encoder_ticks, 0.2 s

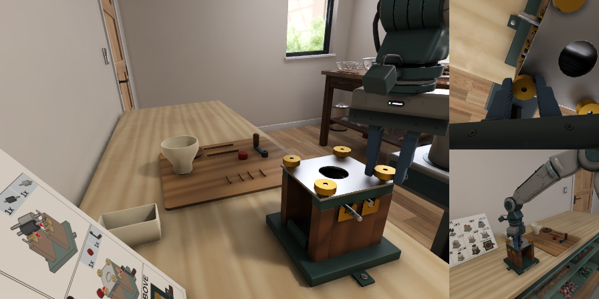R joints -18 17 -1 105 1 58 170, 506 133 157, 0 0 -100, 45 -89 0, 27. Torso joints 491. Base. Camera 824 374 342, -25 -89 -39, -95 30 -6
1849,2243,2034,3238,2054,2712,3978,27,491,0,0,2048

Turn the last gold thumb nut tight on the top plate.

1876,2242,2069,3239,2041,2713,3768,42,491,0,0,2048
